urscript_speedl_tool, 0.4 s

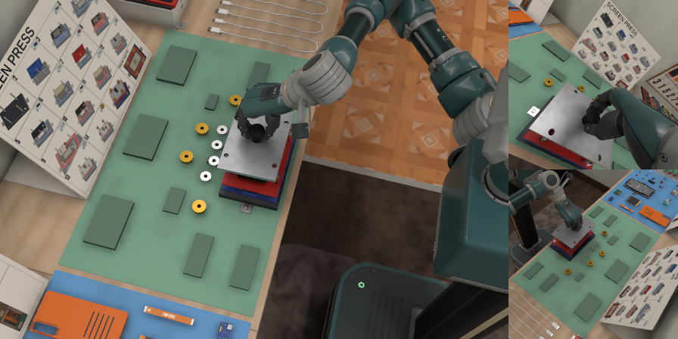R 28 922 609, -2 100 1, -97 -2 26, 17, tips 15 32 126, 24 65 126, 6 63 125, -10 41 58, -21 40 53. Base. Camera 1051, 2 87 49, 100 -2 0

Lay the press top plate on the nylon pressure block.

speedl(in_tool([0.001, -0.010, 0.006, 0.00, 0.00, 0.00]), a=5)
rq_move(249)
set_thumb([0.000, 0.000, 0.000])
set_index([0.000, 0.000, 0.000])
set_middle([0.000, 0.000, 0.000])
set_ring([0.000, 0.000, 0.000])
set_little([0.000, 0.000, 0.000])
set_base([0.000, 0.000, 0.000])
